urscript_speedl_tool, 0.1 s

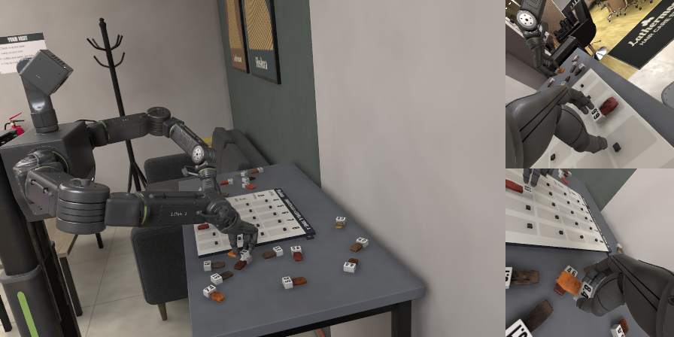R -89 552 965, 0 100 0, 61 0 79, 22, tips 12 20 105, 21 55 106, 5 55 105, -8 36 47, -18 35 43. L -212 560 1266, 0 100 0, -16 0 99, 50, tips 13 -8 105, 20 -70 106, 5 -70 106, -8 -34 51, -18 -33 47. Base. Camera 602, -4 31 95, 99 11 0

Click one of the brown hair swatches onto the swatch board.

speedl(in_tool([0.092, 0.132, 0.003, 0.03, -0.01, -0.84]), a=5) # right
rq_move(232) # right
set_thumb([0.000, 0.000, 0.000]) # right
set_index([0.000, 0.000, 0.000]) # right
set_middle([0.000, 0.000, 0.000]) # right
set_ring([0.000, 0.000, 0.000]) # right
set_little([0.000, 0.000, 0.000]) # right
speedl(in_tool([0.010, 0.264, -0.017, 0.01, -0.01, 0.19]), a=5) # left
rq_move(90) # left
set_thumb([0.000, 0.000, 0.000]) # left
set_index([0.000, 0.000, 0.000]) # left
set_middle([0.000, 0.000, 0.000]) # left
set_ring([0.000, 0.000, 0.000]) # left
set_little([0.000, 0.000, 0.000]) # left
set_base([0.000, 0.000, 0.00])
